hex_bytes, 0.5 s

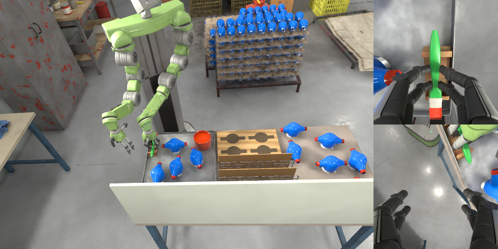R -552 1224 1001, 0 100 -1, 87 0 -50, 111, tips 19 -64 146, 18 64 147, -18 64 147, -18 -64 147. L -397 1354 1091, 0 100 -2, -99 0 10, 12, tips 18 12 146, 18 -16 146, -18 -11 146, -18 10 145. Base. Camera 1396, -9 73 68, 99 12 0

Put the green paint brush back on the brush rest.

8008008008008008001C2800800800800800800800800800800800800802800767800800800E2C8009AC9058005A998D8005B29B9800A3899A800800800
